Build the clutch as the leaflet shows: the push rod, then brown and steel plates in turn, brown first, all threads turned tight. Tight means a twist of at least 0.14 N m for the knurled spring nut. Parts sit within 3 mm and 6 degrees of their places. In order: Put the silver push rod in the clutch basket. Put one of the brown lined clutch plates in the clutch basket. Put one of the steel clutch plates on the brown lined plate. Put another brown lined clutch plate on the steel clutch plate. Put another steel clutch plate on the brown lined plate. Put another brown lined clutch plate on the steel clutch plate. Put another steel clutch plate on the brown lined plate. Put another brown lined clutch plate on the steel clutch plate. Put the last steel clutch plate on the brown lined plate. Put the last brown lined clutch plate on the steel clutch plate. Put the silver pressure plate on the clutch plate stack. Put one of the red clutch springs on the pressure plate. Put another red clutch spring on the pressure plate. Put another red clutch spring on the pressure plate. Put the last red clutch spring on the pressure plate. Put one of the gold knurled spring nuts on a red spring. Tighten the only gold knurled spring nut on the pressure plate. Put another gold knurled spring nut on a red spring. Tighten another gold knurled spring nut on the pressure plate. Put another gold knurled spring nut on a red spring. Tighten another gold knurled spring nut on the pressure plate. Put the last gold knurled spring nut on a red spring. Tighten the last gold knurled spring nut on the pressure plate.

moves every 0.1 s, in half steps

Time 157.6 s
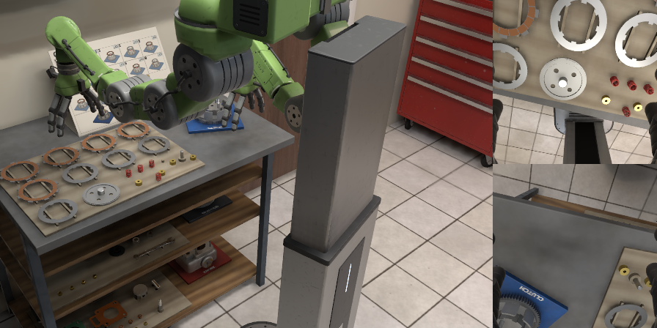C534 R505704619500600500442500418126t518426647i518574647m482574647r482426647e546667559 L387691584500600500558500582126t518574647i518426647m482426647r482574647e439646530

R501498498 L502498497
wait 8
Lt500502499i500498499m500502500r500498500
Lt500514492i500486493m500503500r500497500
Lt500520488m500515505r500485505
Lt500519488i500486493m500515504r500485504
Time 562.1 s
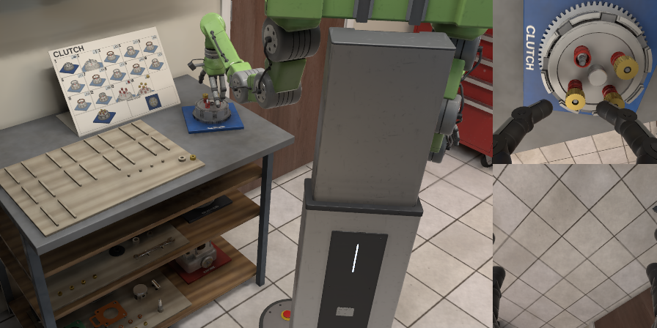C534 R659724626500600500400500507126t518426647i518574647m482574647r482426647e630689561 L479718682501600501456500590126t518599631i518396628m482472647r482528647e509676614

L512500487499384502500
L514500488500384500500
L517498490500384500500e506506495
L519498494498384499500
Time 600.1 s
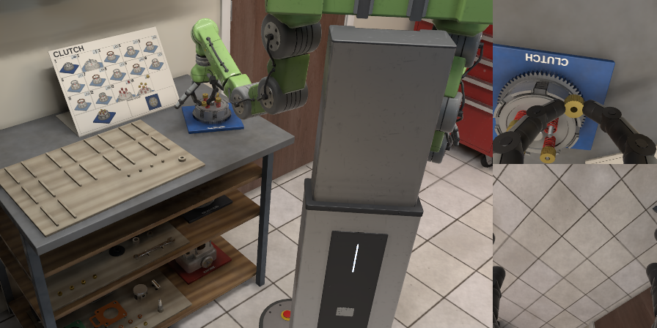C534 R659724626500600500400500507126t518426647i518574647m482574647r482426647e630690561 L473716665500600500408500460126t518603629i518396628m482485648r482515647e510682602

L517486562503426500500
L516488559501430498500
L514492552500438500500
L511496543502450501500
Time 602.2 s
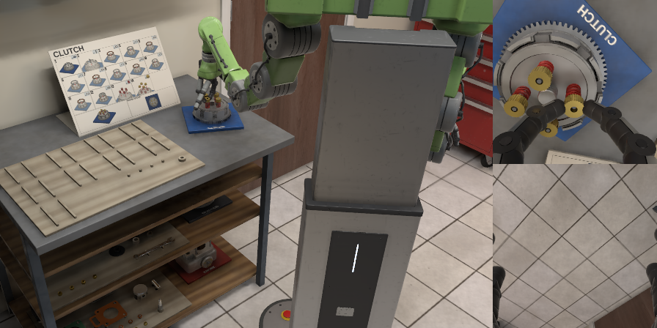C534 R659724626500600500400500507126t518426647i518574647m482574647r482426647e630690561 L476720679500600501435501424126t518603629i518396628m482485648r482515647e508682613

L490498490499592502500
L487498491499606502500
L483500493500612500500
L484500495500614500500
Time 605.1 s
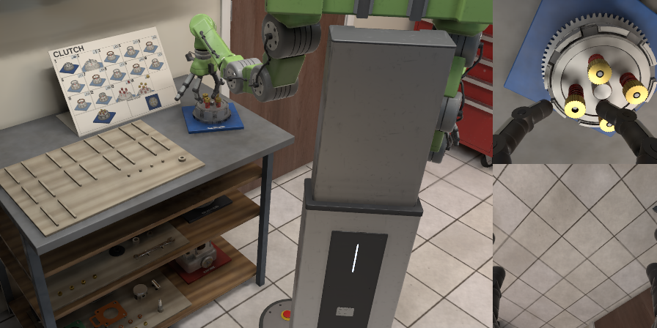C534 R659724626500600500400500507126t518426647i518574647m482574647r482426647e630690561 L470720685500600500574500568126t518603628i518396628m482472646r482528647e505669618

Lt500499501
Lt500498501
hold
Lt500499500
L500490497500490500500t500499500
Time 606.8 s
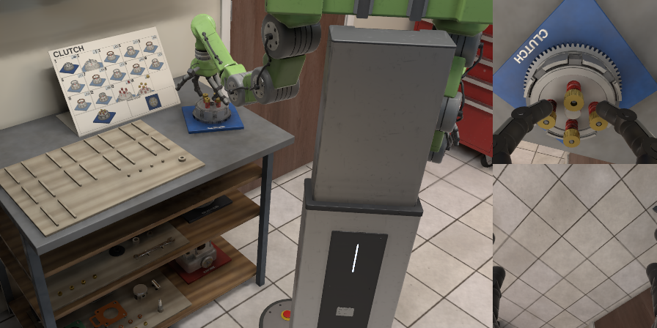C534 R659724626500600500400500507126t518426647i518574647m482574647r482426647e630690561 L471718678500600501409499542126t518601630i518396628m482472647r482528647e506677613

L519500494498382499500
L520498497498384499500
L517498500500384500500
L516498505500384500500
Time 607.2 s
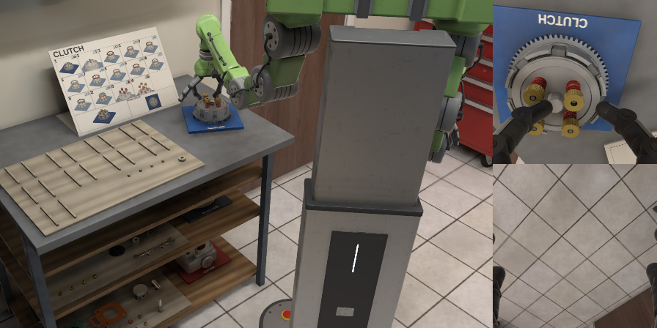C534 R659724626500600500400500507126t518426647i518574647m482574647r482426647e630690561 L474718678499600500408499461126t518601630i518396628m482472647r482528647e508680613

L516498509500382500500
L515498511500382500500
L511498513500382500500
L507498515501382498500
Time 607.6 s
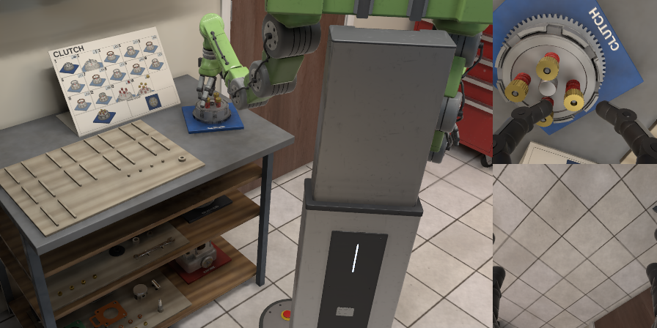C534 R659724626500600500400500507126t518426647i518574647m482574647r482426647e630690561 L477718681500600499468499405126t518601630i518396628m482472647r482528647e508681615

L504498515503382500500
L501498516502384501500
L497498515500384500500
L493496512500382500500
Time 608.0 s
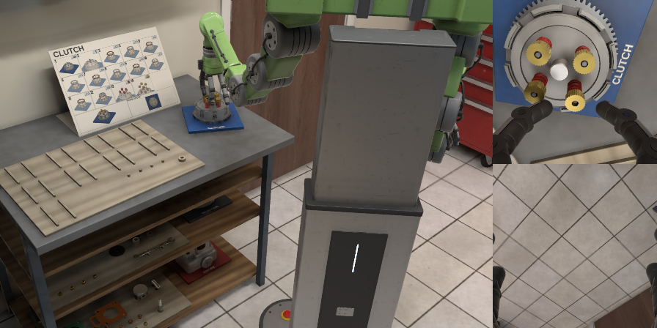C534 R659724626500600500400500507126t518426647i518574647m482574647r482426647e630690561 L477718684500600500539500408126t518601630i518396628m482472647r482528647e508681618

L490498510502384501500
L490500507502396501500
L489502505502414501500
L494508501502448501500
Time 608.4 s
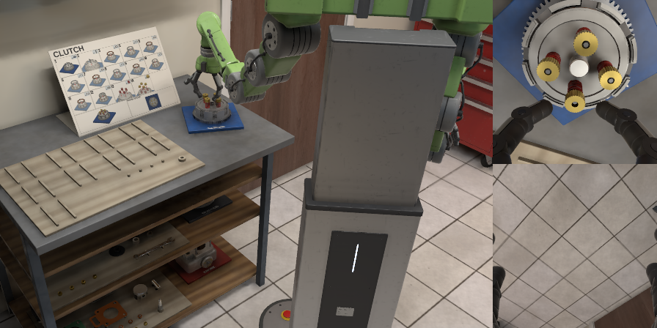C534 R659724626500600500400500507126t518426647i518574647m482574647r482426647e630690561 L474719686500600500593500463126t518601630i518396628m482472647r482528647e506679620

L498512499
L501510498
hold
hold
hold
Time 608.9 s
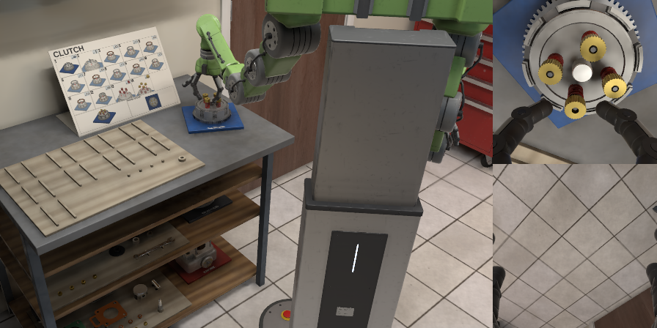C534 R659724626500600500400500507126t518426647i518574647m482574647r482426647e630690561 L474721686499600500594501466126t518601630i518396628m482472647r482528647e506680619

Lm500507501r500493501
hold
Lm500507501r500493501
Lm500509500r500491500
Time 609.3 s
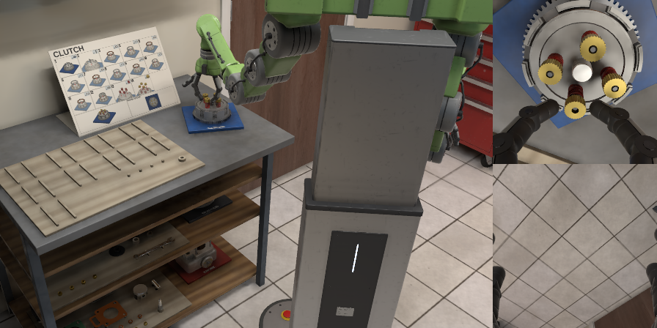C534 R659724626500600500400500507126t518426647i518574647m482574647r482426647e630690561 L474721686499600500594501466126t518601630i518396628m482479648r482521648e506680619

Lm500509499r500491499
hold
Lr500494499
Lm500505499r500491498
Lm500508498r500488496
Lm500510497r500487495
Lm500512496r500487495
Lm500513495r500487495
L502496497500504500500
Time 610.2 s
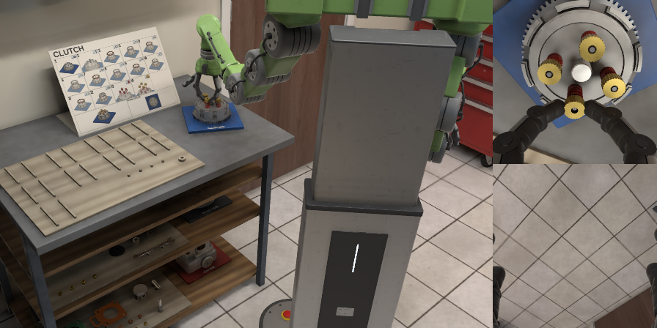C534 R659724626500600500400500507126t518426647i518574647m482574647r482426647e630690561 L474721686499600500594501466126t518601630i518396628m482485647r482515648e506680619

L506496495500532500500
L510496493501566498500
L514496488500594500500
L513496485500608500500
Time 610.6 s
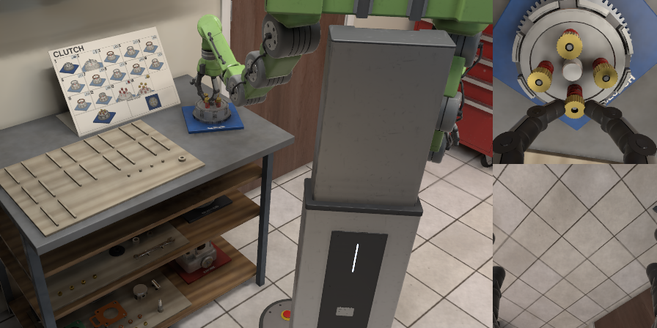C534 R659724626500600500400500507126t518426647i518574647m482574647r482426647e630690561 L476721685500600500573500432126t518601630i518396628m482485647r482515648e507681618

L510498483500616500500
L507498480498618499500
L504498478498618499500
L501498478500618500500
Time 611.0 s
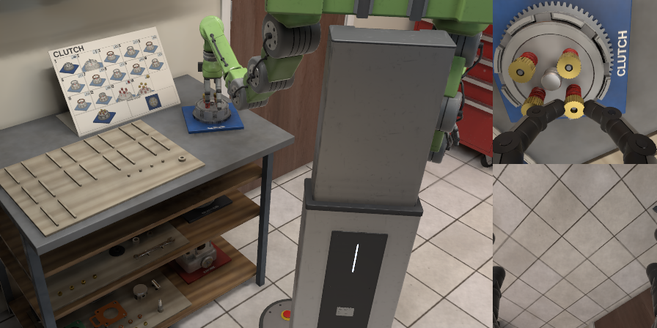C534 R659724626500600500400500507126t518426647i518574647m482574647r482426647e630690561 L477721682500600500499500400126t518601630i518396628m482484647r482515647e508682615

L497498480500618500500
L493496483499618502500
L489496485499618502500
L488498486500618500500
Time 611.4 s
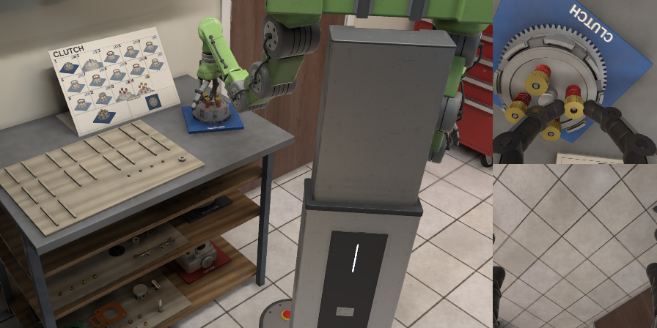C534 R659724626500600500400500507126t518426647i518574647m482574647r482426647e630690561 L476721679500600500425500434126t518601630i518396628m482485647r482515647e508683613

L485498489500618500500
L485496494500618500500
L485496497500618500500
L484496501502618501500
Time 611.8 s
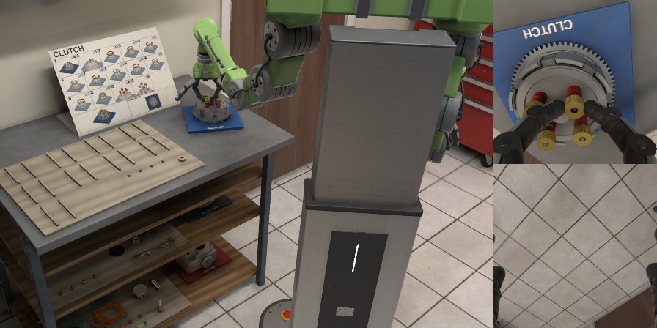C534 R659724626500600500400500507126t518426647i518574647m482574647r482426647e630690561 L472721678501600499401501512126t518601630i518396628m482485647r482515648e507680613

L485498504502618501500
L487498508502616501500
L490496510500616500500
L493496512500618500500
